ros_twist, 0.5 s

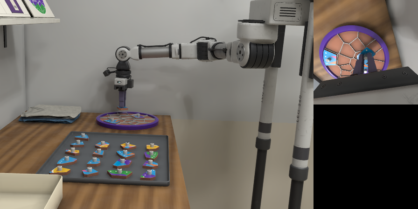R 668 -446 808, 0 1 -100, -32 -95 -1, 12. Base. Camera 730 1363 1184, -12 -97 -20, -99 11 4

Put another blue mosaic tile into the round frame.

twist: {linear: {x: -0.008, y: -0.043, z: -0.004}, angular: {x: 0.00, y: 0.00, z: -0.20}}
gripper: {position: 0.000}
cmd_vel: {linear: {x: 0.000, y: 0.000}, angular: {z: 0.000}}
